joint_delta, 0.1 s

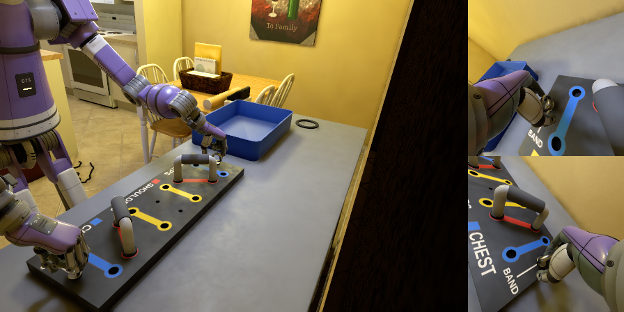R joints 47 36 -25 71 61 -60 -30, 557 -276 59, 0 0 -100, 83 55 0, 21, tips 15 20 124, 16 68 125, 6 44 74, -10 40 66. L joints 46 23 -28 79 -2 -89 72, 554 286 59, 0 0 -100, -60 -80 0, 22, tips 15 -20 124, 14 -72 125, 6 -43 74, -10 -40 66. Torso joints 512. Base. Camera 1025 -505 545, -40 79 -46, 88 47 6

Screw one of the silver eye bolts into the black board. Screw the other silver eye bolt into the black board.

R507495498491496501497504t500500500i498508501m500500500r500500499 L506498501489500508497502t500500500i500496501m500500500r500499500 B500500500
